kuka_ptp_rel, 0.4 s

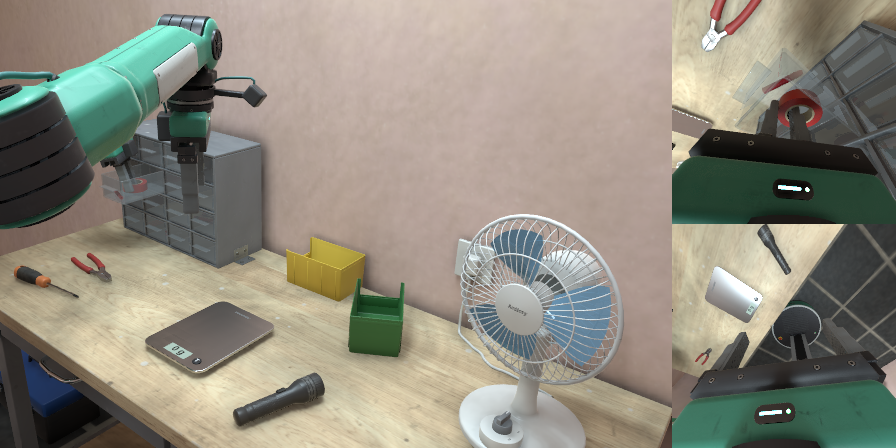R joints 107 10 -87 84 -74 98 -105, 565 49 409, 0 0 -100, 0 -100 0, 110. L joints -37 57 58 100 72 -94 149, 344 723 185, 26 -2 -96, 24 97 4, 17. Torso joints 766. Camera 644 -815 713, 14 91 -38, 99 -13 4

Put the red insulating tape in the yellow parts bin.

R: PTP_REL {A1 0.05, A2 -0.05, A3 0.03, A4 -0.13, A5 0.04, A6 0.07, A7 -0.06}
L: PTP_REL {A1 -0.24, A2 3.05, A3 6.17, A4 2.74, A5 3.33, A6 -6.78, A7 3.65}
L: GRIP(0.0)
SET_torso({t1 -0.9})
